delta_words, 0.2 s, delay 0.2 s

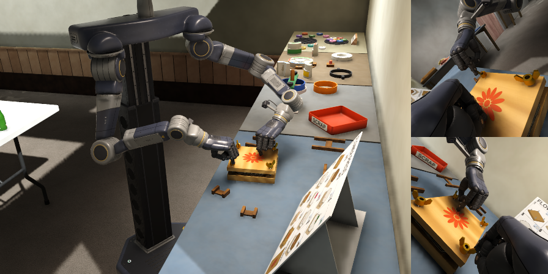R 58 723 1282, 35 94 2, 94 -35 5, 0, tips 21 44 80, 16 54 126, 6 44 75, -10 40 66, -22 39 60. L 177 738 1362, -19 97 -17, 71 25 66, 0, tips 21 -44 80, 18 -42 122, 6 -44 74, -10 -40 67, -22 -39 60. Base. Camera 1658, -2 44 90, 100 5 0

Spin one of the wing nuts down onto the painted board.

R left 13 away 30 tipaway 0t500501500i500495499m500500500r500500501l500501500 L right 3 down 12 away 4 tipaway 1 tipright 1t501500500i501505497m500501500r500500500l500500500 B500500500
